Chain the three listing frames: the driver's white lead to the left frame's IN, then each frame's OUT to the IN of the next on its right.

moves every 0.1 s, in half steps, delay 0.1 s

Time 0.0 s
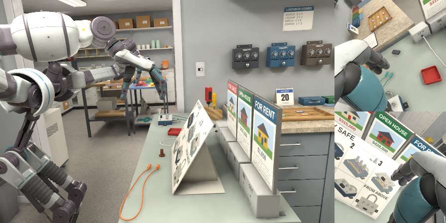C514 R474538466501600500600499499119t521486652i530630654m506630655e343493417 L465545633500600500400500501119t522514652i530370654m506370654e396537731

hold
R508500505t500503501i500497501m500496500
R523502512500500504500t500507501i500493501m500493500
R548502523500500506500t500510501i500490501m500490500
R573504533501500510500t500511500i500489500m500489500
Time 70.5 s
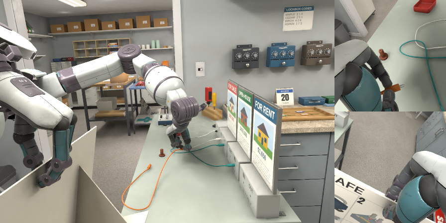C514 R445546343488599502598512482000t521544652i529560653m504562653e344545289 L512607496526596507562489423000t525456633i527431635m509444578e454508549

L558502509495538495500i504519488
L558510507494540492500
L557520504492540492500
L555528504492538492500e498512516
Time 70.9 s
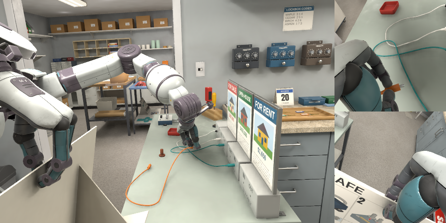C514 R445546343488599502598512482000t521544652i529560653m504562653e344545289 L525607497529596496539484409000t525456633i528431635m509444578e453509551

L553534503492538492500e497514518
L553534503492538492500e497516520
L548534504492534492500
L542534505491530494500
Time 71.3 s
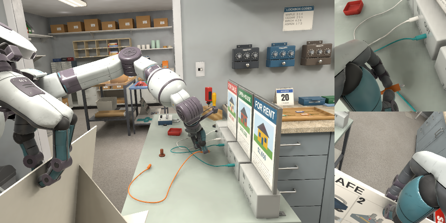C514 R445546343488599502598512482000t521544652i529560653m504562653e344545289 L536613497530594483513478403000t525456633i528431635m509444578e453512554

L532528502493524494500
L522518502495516497500
L510510501497508497500
L504504501t503483490i504517489
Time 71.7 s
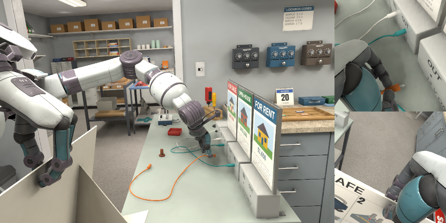C514 R445546343488599502598512482000t521544652i529560653m504562653e344545289 L542618497529592475498475403000t525456633i528431635m509444578e453516557

Lt502487493i503514492m500500499
Lt501491495i502510494m500499498
Lt501492496i502509495m500499499
L508502500
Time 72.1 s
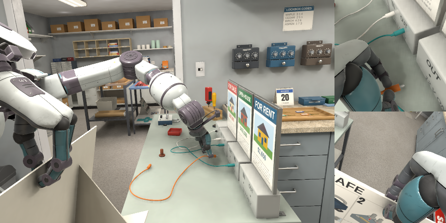C514 R445546343488599502598512482000t521544652i529560653m504562653e344545289 L542618497530592475498474403000t524456633i527431635m509444577e453516558

L521504499500498502500m500501501
L537506499499496504500
L550506498501496504500
Rt502529488i499479489m502490495 L550506498
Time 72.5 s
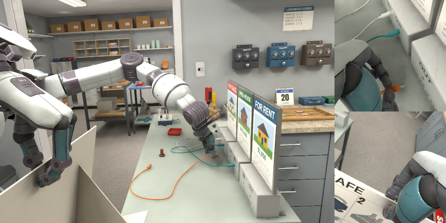C514 R445546343488599502598512482000t521544652i529560653m504562653e344545289 L547619497528593475500474403000t524456633i528431635m509444578e454518555

L542504498t502490495i502510494m500500501
L533500500t502487494i502512493
L523498500t502488494
L513500499t501492496i501508495m500500499
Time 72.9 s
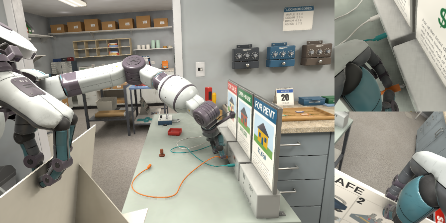C514 R445546343488599502598512482000t521544652i530560653m505562654e344545289 L555620496528593476500474403000t525456633i528431635m509444579e457522549

hold
Lt502490495i502510494
Lt502488494i502512493m500500501
Lt502486493i503514492
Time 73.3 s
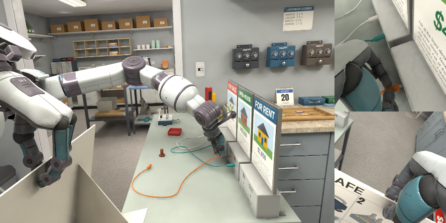C514 R445546343488599502598512482000t521544652i530560653m505562654e344545289 L556620496528593476500474403000t525456633i527431635m509444578e457523548

Lt503483491i504517490
L509500498t503481490i504519488
L513500497500500502500
L512498495t503480490
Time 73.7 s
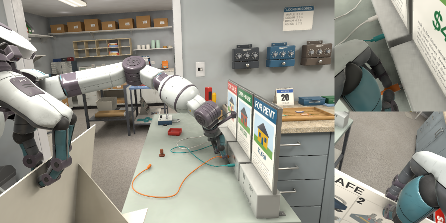C514 R445546343488599502598512482000t521544652i530560653m505562654e344545289 L556620496528593476500474403000t524456632i527431635m509444579e457523548

L512498495i504520488
hold
L511498497
L511498497
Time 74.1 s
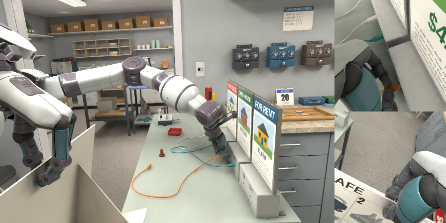C514 R445546343488599502598512482000t521544652i530560653m505562654e344545289 L557620496528593476501474403000t524455633i527431635m509444579e458523547

L513500497
hold
L507500496
L509500496
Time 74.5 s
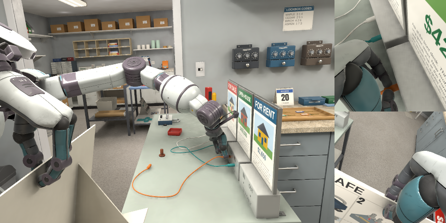C514 R445546343488599502598512482000t521544652i530560653m505562654e344545289 L558620496528593476501474403000t524455633i527430635m509444579e458524546

hold
L511500497
hold
hold
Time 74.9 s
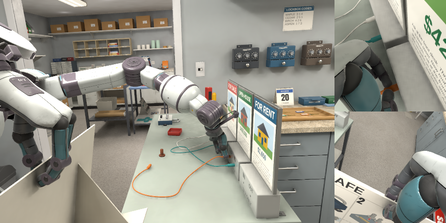C514 R444546343488599502598512482000t521544652i530560653m505562654e344545289 L558619496528593476501474403000t523455633i527430635m509444579e458524546

L498502501
L493502502
L494502500
Lt503483491i503518489
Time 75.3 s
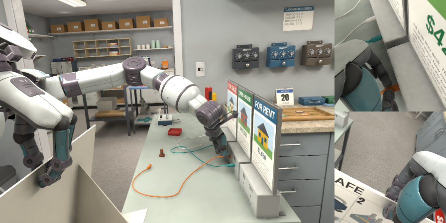C514 R445546343488599502598512482000t521544652i530560653m505562654e344545289 L558620496528593475501474403000t525455633i528431635m509444579e458523547

Lt503481489i504520487
hold
hold
R500498502 L496498499t502490495i502511494
